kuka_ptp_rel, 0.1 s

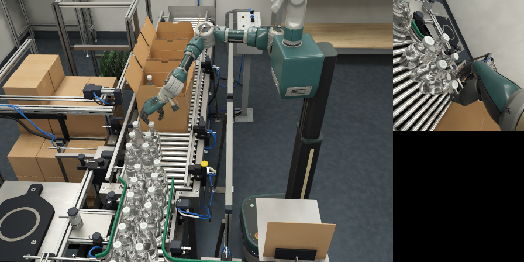R joints 88 24 -109 84 48 -60 61, 656 -51 269, 4 -26 -97, 98 22 -1, 43, tips 15 18 124, 21 76 125, 4 76 125, -13 77 121, -28 79 110. Torso joints 836. Base. Camera 522 1422 1436, -3 -76 -65, -100 7 -3

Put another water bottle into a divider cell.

PTP_REL {A1 -0.35, A2 0.07, A3 -0.03, A4 -0.88, A5 -0.01, A6 0.73, A7 -0.56}
GRIP(43.2)
